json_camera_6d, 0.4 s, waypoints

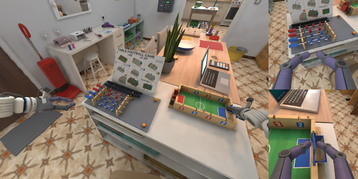R 639 125 683, 39 -1 92, 88 31 -36, 11, tips 0 -13 146, 0 14 146. L -333 69 559, 51 5 86, 75 47 -47, 15, tips 0 16 146, 0 -16 146. Base. Head 7 45. Camera 652, 0 -71 -71
{"right": {"position": [0.639, 0.125, 0.683], "rotation": [0.280, -0.951, -0.132, 0.879, 0.309, -0.362], "gripper": 0.011, "thumb": [0.000, -0.013, 0.146], "index": [0.000, 0.014, 0.146]}, "left": {"position": [-0.333, 0.069, 0.559], "rotation": [0.427, -0.882, -0.199, 0.748, 0.468, -0.470], "gripper": 0.015, "thumb": [0.000, 0.016, 0.146], "index": [0.000, -0.016, 0.146]}, "base": [0.000, 0.000, 0.000], "head": [0.122, 0.782]}

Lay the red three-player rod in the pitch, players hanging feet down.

{"right": {"position": [0.635, 0.118, 0.672], "rotation": [0.269, -0.954, -0.129, 0.887, 0.298, -0.352], "gripper": 0.015, "thumb": [0.000, -0.017, 0.146], "index": [0.000, 0.015, 0.146]}, "left": {"position": [-0.333, 0.069, 0.559], "rotation": [0.427, -0.882, -0.198, 0.748, 0.468, -0.471], "gripper": 0.015, "thumb": [0.000, 0.016, 0.146], "index": [0.000, -0.016, 0.146]}, "base": [0.000, 0.000, 0.001], "head": [0.122, 0.782]}
